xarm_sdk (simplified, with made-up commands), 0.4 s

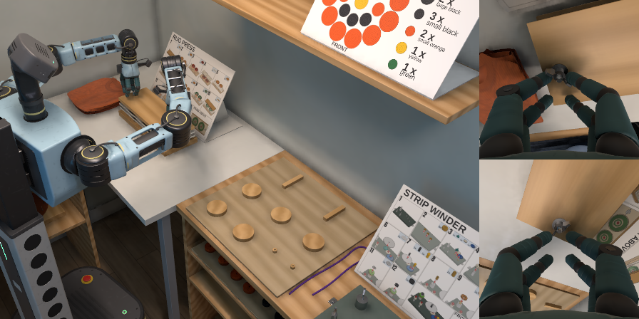R 550 -68 131, 2 -8 -100, 95 32 -1, 17, tips 19 -16 131, 19 16 131, -19 17 131, -19 -17 131. L 581 256 108, -8 3 -100, -38 -93 0, 17, tips 19 16 131, 19 -17 131, -19 -16 131, -19 16 131. Base. Camera -541 -1298 1257, 59 51 -63, 66 -75 1
right.set_servo_cartesian([550.4, -67.9, 131.5, -179.6, 4.9, 108.6])
right.set_gripper_position(127)
right.move_thumb(18.9, -16.3, 130.8)
right.move_index(18.6, 16.5, 131.0)
right.move_middle(-18.6, 16.7, 131.1)
right.move_ring(-18.6, -16.5, 130.9)
left.set_servo_cartesian([581.4, 255.8, 107.6, 179.8, 4.8, -22.2])
left.set_gripper_position(127)
left.move_thumb(18.6, 16.3, 131.4)
left.move_index(18.6, -16.6, 131.2)
left.move_middle(-18.6, -16.4, 131.2)
left.move_ring(-18.6, 16.4, 131.3)
base.move(0.0, 0.0, 0.0)

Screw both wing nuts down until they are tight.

right.set_servo_cartesian([562.1, -53.1, 130.5, -179.7, 4.3, 171.5])
right.set_gripper_position(126)
right.move_thumb(18.9, -16.4, 130.7)
right.move_index(18.6, 16.4, 130.6)
right.move_middle(-18.6, 16.6, 131.5)
right.move_ring(-18.6, -16.7, 131.0)
left.set_servo_cartesian([581.1, 256.3, 107.5, 179.8, 4.8, -22.2])
left.set_gripper_position(121)
left.move_thumb(18.6, 16.3, 130.4)
left.move_index(18.6, -16.4, 130.3)
left.move_middle(-18.6, -16.6, 131.3)
left.move_ring(-18.6, 16.6, 131.4)
base.move(0.1, 0.0, 0.0)
